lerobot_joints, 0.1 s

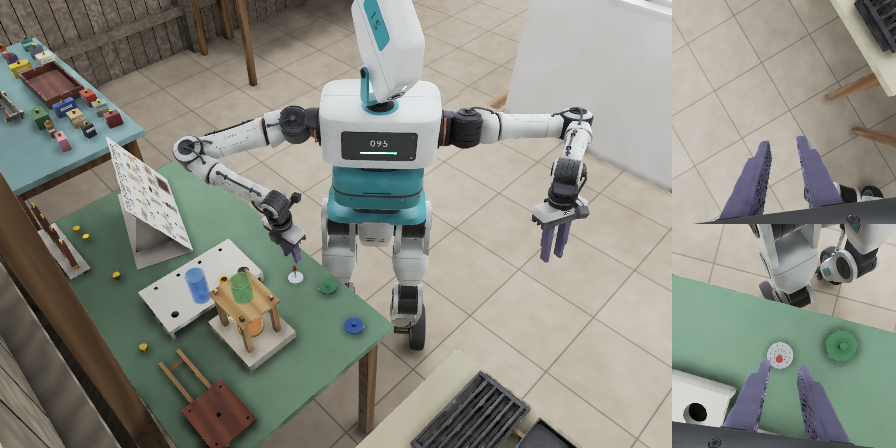R joints 55 76 -79 140 76 -81 -80, 232 -256 849, -15 8 -99, 59 80 -2, 34. L joints 102 100 -89 123 87 -95 47, 333 471 1008, 16 7 -98, 42 -91 0, 32. Torso joints 385. Base. Camera 1319 -7 2112, -70 -7 -72, -7 100 -3
{"right_j1.pos": 54.6, "right_j2.pos": 76.0, "right_j3.pos": -79.4, "right_j4.pos": 139.9, "right_j5.pos": 76.3, "right_j6.pos": -80.7, "right_j7.pos": -80.2, "right_grip.pos": 26, "left_j1.pos": 101.6, "left_j2.pos": 100.4, "left_j3.pos": -89.2, "left_j4.pos": 123.2, "left_j5.pos": 87.4, "left_j6.pos": -94.6, "left_j7.pos": 47.2, "left_grip.pos": 25, "t1.pos": 384.8, "forward.pos": 0.0, "left.pos": 0.0, "turn_left.pos": 0.0}

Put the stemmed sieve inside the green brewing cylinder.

{"right_j1.pos": 50.4, "right_j2.pos": 76.6, "right_j3.pos": -82.4, "right_j4.pos": 138.8, "right_j5.pos": 70.5, "right_j6.pos": -76.2, "right_j7.pos": -86.7, "right_grip.pos": 26, "left_j1.pos": 101.6, "left_j2.pos": 100.3, "left_j3.pos": -89.3, "left_j4.pos": 123.2, "left_j5.pos": 87.4, "left_j6.pos": -94.6, "left_j7.pos": 47.2, "left_grip.pos": 25, "t1.pos": 384.9, "forward.pos": 0.0, "left.pos": 0.0, "turn_left.pos": 0.0}
